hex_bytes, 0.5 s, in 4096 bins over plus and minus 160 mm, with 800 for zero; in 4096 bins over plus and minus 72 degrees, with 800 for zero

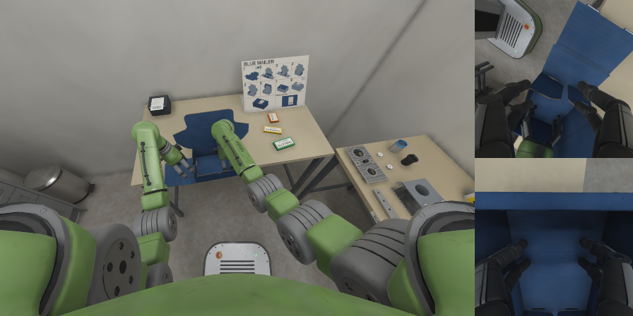R -58 751 453, 0 100 0, 23 0 -97, 81, tips 18 -49 147, 18 48 147, -18 49 147, -18 -48 147. L -240 666 376, 27 96 1, -58 16 80, 72, tips 18 44 147, 18 -44 146, -18 -43 147, -18 44 146. Base. Head 0 57. Camera 1568, 0 84 54, 100 0 0

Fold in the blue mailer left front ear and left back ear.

8008008008008008004F180080080080080C7F38008008008007F37F5CD68448598F25AF4096C1800800800800800800800800800800800800800800800800800
